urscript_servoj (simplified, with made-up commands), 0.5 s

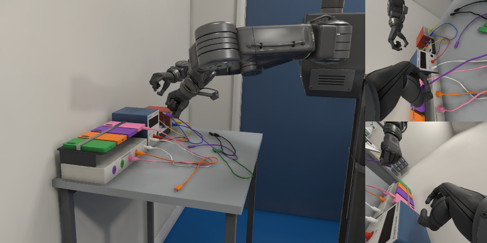R joints 64 35 -66 58 142 -49 -92, 665 -123 1029, 33 54 -77, 17 77 61, 7, tips 15 26 90, 15 53 92, 6 36 62, -9 34 55, -18 33 50. L joints 90 40 -109 115 37 -47 33, 529 69 980, 38 20 -90, -53 85 -3, 0, tips 15 -32 90, 16 -45 92, 6 -37 55, -9 -35 49, -18 -35 44. Torso joints 783. Base. Camera 178 1184 1255, 27 -93 -24, -96 -28 1
right: servoj([1.1247, 0.6183, -1.1471, 1.0194, 2.4819, -0.8504, -1.6070])
right: rq_move(234)
right: set_thumb([0.015, 0.026, 0.090])
right: set_index([0.015, 0.053, 0.092])
right: set_middle([0.006, 0.036, 0.062])
right: set_ring([-0.009, 0.034, 0.055])
right: set_little([-0.018, 0.033, 0.050])
left: servoj([1.5664, 0.6947, -1.8981, 2.0007, 0.6489, -0.8285, 0.5786])
left: rq_move(255)
left: set_thumb([0.015, -0.032, 0.090])
left: set_index([0.016, -0.045, 0.092])
left: set_middle([0.006, -0.037, 0.055])
left: set_ring([-0.009, -0.035, 0.049])
left: set_little([-0.018, -0.035, 0.044])
set_torso([0.783])
set_base([0.000, 0.000, 0.0000])

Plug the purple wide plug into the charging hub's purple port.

right: servoj([1.1276, 0.6189, -1.1484, 1.0206, 2.4808, -0.8497, -1.6034])
right: set_thumb([0.014, 0.026, 0.091])
right: set_index([0.014, 0.054, 0.092])
right: set_little([-0.018, 0.033, 0.049])
left: servoj([1.6887, 0.8590, -2.2164, 1.7026, 1.6527, -0.2202, -0.7202])
left: set_thumb([0.015, -0.036, 0.089])
left: set_index([0.017, -0.041, 0.090])
left: set_middle([0.006, -0.037, 0.054])
left: set_ring([-0.009, -0.036, 0.049])
left: set_little([-0.018, -0.034, 0.045])
set_torso([0.782])
set_base([0.000, 0.000, 0.0004])
